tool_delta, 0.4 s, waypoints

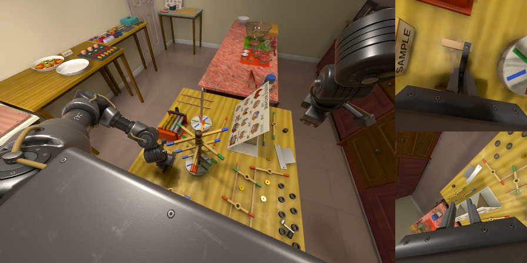R 392 341 304, 42 86 28, -60 49 -63, 26. L -170 726 312, 9 97 25, 95 0 -32, 13. Base. Head 22 54. Camera 760, 0 81 59, 100 0 0

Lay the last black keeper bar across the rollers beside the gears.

R500500500 L524495457495497521487 B500500500 E500500
